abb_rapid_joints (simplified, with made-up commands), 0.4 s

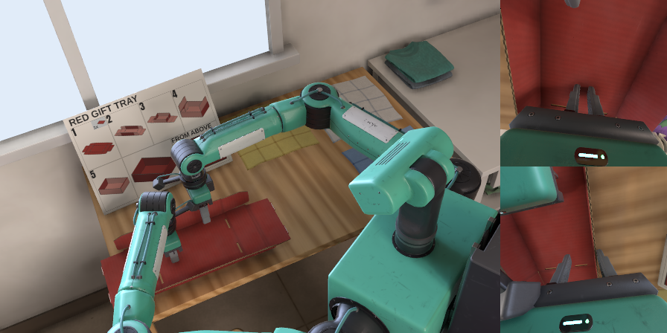R joints 95 11 -93 76 97 -89 4, 632 28 827, -4 2 -100, 88 -48 -4, 50. L joints 85 34 -86 91 86 -91 -62, 635 158 775, 0 0 -100, -88 47 0, 16. Torso joints 448. Base. Camera -170 663 2040, 47 -50 -72, -79 -61 -9
T_ROB_R: MoveAbsJ [94.6,10.6,-92.6,76.3,97.0,-89.4,4.2], v10, fine, tool0;
T_ROB_R: g_MoveTo 50.0;
T_ROB_L: MoveAbsJ [85.0,33.9,-86.2,90.7,85.7,-90.8,-61.6], v10, fine, tool0;
T_ROB_L: g_MoveTo 15.7;
Set_torso [447.9];
Set_base [0.0,0.0,0.0];

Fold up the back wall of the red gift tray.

T_ROB_R: MoveAbsJ [94.6,10.5,-93.3,73.8,97.1,-89.1,1.7], v40, fine, tool0;
T_ROB_R: g_MoveTo 49.9;
T_ROB_L: MoveAbsJ [84.1,33.8,-86.8,90.5,85.0,-89.8,-61.7], v20, fine, tool0;
T_ROB_L: g_MoveTo 14.3;
Set_torso [450.4];
Set_base [-0.1,0.1,0.0];
